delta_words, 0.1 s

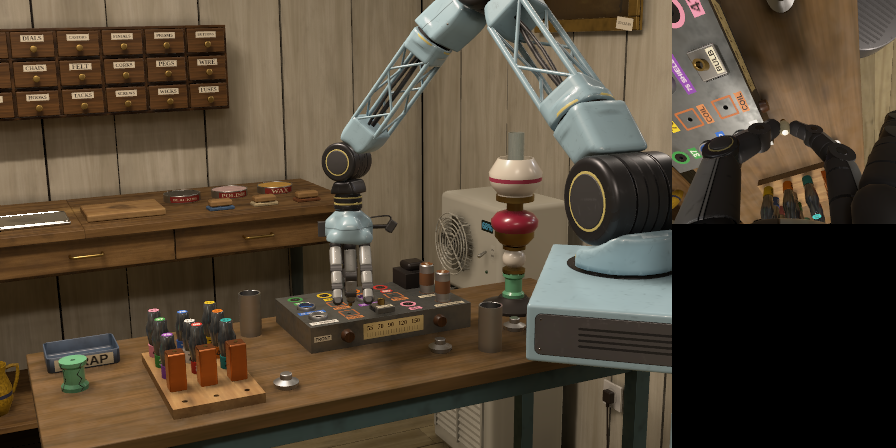R 17 526 1756, 0 100 -6, 3 -6 -100, 9, tips 0 -16 174, 30 126 156, 0 16 177, -30 126 155. Base. Camera 669, -1 21 98, 100 3 0

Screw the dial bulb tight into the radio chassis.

R right 31 up 7 away 52 ccw 9 close 9t500538476i500500500m500443455r500500500 B500500500
